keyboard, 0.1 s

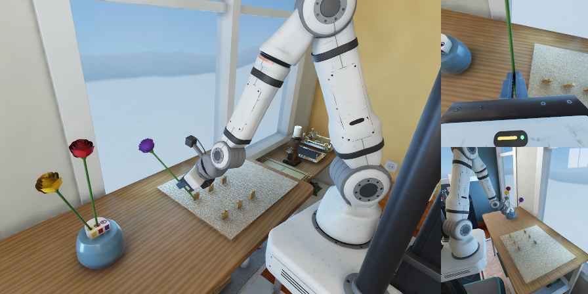R -102 450 667, -60 69 41, 46 -13 88, 4. Camera 616, 2 43 90, 100 -4 0

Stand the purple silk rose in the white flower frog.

> a16 r3 s12 i2 q1 j4 x4
